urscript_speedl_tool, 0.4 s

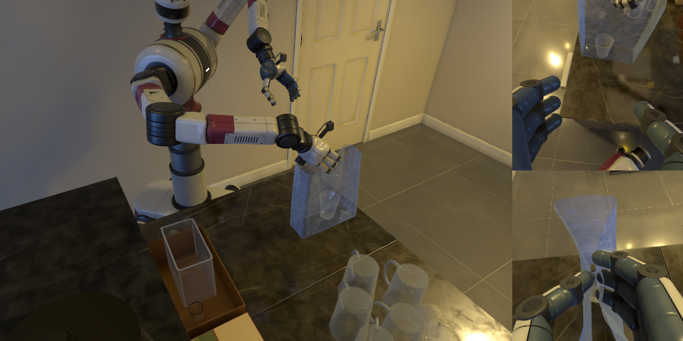R 233 631 930, 65 67 35, 48 0 -88, 2, tips 0 -13 143, 23 4 145, 0 7 146, -23 3 146. L 100 543 1215, 39 71 -59, -83 0 -55, 78, tips 0 48 145, 23 -47 147, 0 -48 146, -23 -47 146. Camera 873, 0 58 81, 100 0 0

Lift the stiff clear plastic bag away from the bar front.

speedl(in_tool([0.039, 0.003, -0.034, 0.00, 0.00, 0.00]), a=5) # right
rq_move(255) # right
set_thumb([0.000, 0.000, 0.000]) # right
set_index([0.000, 0.000, 0.000]) # right
set_middle([0.000, 0.000, 0.000]) # right
set_ring([0.000, 0.000, 0.000]) # right
speedl(in_tool([0.000, 0.000, 0.000, 0.00, 0.00, 0.00]), a=5) # left
rq_move(95) # left
set_thumb([0.000, 0.000, 0.000]) # left
set_index([0.000, 0.000, 0.000]) # left
set_middle([0.000, 0.000, 0.000]) # left
set_ring([0.000, 0.000, 0.000]) # left
